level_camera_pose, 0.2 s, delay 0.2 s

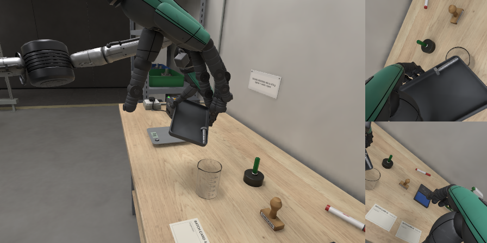R -7 83 285, 0 100 0, 95 0 32, 96, tips 15 -12 123, 21 106 124, 4 106 125, -13 107 122, -28 104 102. L 38 213 600, -30 93 20, -95 -31 2, 96, tips 0 11 121, 23 -111 120, 4 -110 122, -13 -109 119, -29 -106 101. Camera 432, 2 37 93, 100 -6 0
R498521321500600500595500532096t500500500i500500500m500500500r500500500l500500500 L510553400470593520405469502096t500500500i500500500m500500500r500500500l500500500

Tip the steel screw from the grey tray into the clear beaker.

L513551397477586545415459534091t502468504i499512503m500510502r501511502l499498499
